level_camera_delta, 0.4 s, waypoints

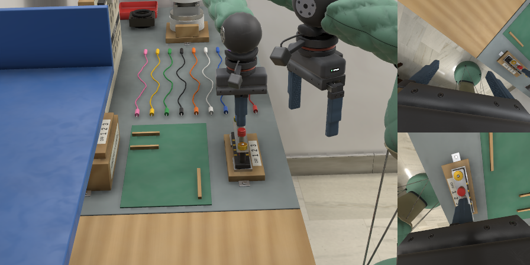R 80 682 1349, 0 100 0, -100 0 -2, 0. L 189 525 1051, 0 100 0, -41 0 91, 110. Camera 790, -1 47 88, 100 2 0

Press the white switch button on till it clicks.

R500494513500500500500 L500500500
